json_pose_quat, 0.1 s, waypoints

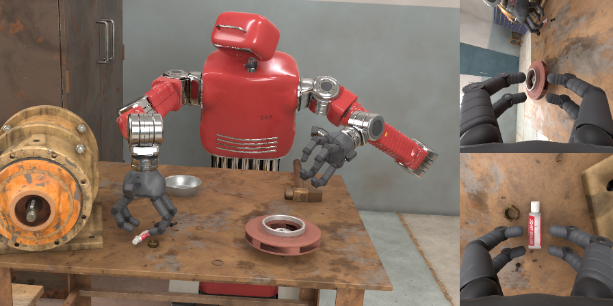R 834 -225 12, 4 0 -100, -19 -98 -1, 36, tips 19 -26 131, 18 26 130, -18 26 130, -18 -26 131. L 697 144 132, 63 -68 -37, -48 4 -88, 30, tips 18 23 130, 18 -23 130, -18 -23 130, -18 23 130. Camera 2022 -14 561, -96 -2 -28, -4 100 5
{"right": {"position": [0.834, -0.225, 0.012], "rotation": [0.004, -0.995, 0.094, -0.018], "gripper": 0.036, "thumb": [0.019, -0.026, 0.131], "index": [0.018, 0.026, 0.130], "middle": [-0.018, 0.026, 0.130], "ring": [-0.018, -0.026, 0.131]}, "left": {"position": [0.697, 0.144, 0.132], "rotation": [0.115, -0.424, 0.712, -0.548], "gripper": 0.030, "thumb": [0.018, 0.023, 0.130], "index": [0.018, -0.023, 0.130], "middle": [-0.018, -0.023, 0.130], "ring": [-0.018, 0.023, 0.130]}}

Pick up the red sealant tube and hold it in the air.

{"right": {"position": [0.834, -0.225, 0.010], "rotation": [0.002, -0.995, 0.104, -0.009], "gripper": 0.035, "index": [0.018, 0.026, 0.131], "ring": [-0.018, -0.025, 0.131]}, "left": {"position": [0.698, 0.144, 0.133], "rotation": [0.114, -0.426, 0.710, -0.549], "gripper": 0.029, "thumb": [0.018, 0.023, 0.131]}}
